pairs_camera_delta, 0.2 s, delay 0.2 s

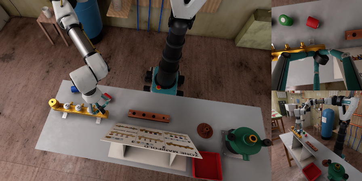R -188 89 883, 2 45 89, 69 64 -34, 14, tips 0 -10 197, 13 7 199, -14 7 199. Base. Camera 947, -2 -45 -89

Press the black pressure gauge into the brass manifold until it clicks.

position x=+4 y=-2 z=+1 rotation rx=+0.5 ry=+8.5 rz=+17.6 grip=+21 thumb thumb_x=+0 thumb_y=+24 thumb_z=-10 index index_x=-40 index_y=-20 index_z=-21 middle middle_x=+38 middle_y=-21 middle_z=-20 | base forward=+0 left=+0 turn_left=+0.0
